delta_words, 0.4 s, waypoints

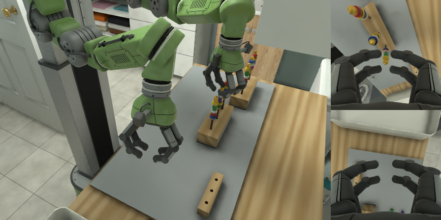R -35 441 361, -10 94 -32, -95 0 31, 24, tips 18 -21 130, 18 20 131, -18 20 130, -18 -20 130. L 171 439 609, 0 100 0, 53 0 -85, 16, tips 18 16 131, 18 -16 131, -18 -16 131, -18 16 130. Base. Camera 649, 0 64 77, 100 0 0

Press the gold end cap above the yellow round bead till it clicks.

R right 0 close 1t500500500i500500500m500500499r500500499 L right 7 up 12 away 26 open 4t500502500i500498500m500498500r500502500 B500500500
